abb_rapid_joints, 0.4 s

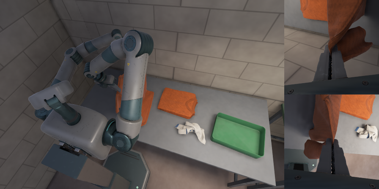R joints 141 5 -108 129 -62 74 105, 387 -33 545, 26 -28 -92, 1 -96 29, 3. L joints 95 17 -81 74 94 -71 -112, 760 -36 514, 23 -44 -87, -13 87 -47, 3. Torso joints 923. Base. Camera -109 -467 1342, 51 27 -81, 34 -94 -10
T_ROB_R: MoveAbsJ [141.4,4.6,-108.2,128.9,-61.7,73.7,104.6], vmax, fine, tool0;
T_ROB_R: g_MoveTo 2.6;
T_ROB_L: MoveAbsJ [94.6,17.4,-81.2,74.3,93.6,-71.2,-111.8], vmax, fine, tool0;
T_ROB_L: g_MoveTo 2.9;
Set_torso [923.2];
Set_base [0.0,0.0,0.0];

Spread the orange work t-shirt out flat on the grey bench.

T_ROB_R: MoveAbsJ [137.3,-4.0,-110.5,125.0,-64.5,69.3,109.4], vmax, fine, tool0;
T_ROB_R: g_MoveTo 0.0;
T_ROB_L: MoveAbsJ [91.5,22.2,-83.6,77.4,92.7,-69.4,-115.4], vmax, fine, tool0;
T_ROB_L: g_MoveTo 0.0;
Set_base [-0.2,0.0,0.0];
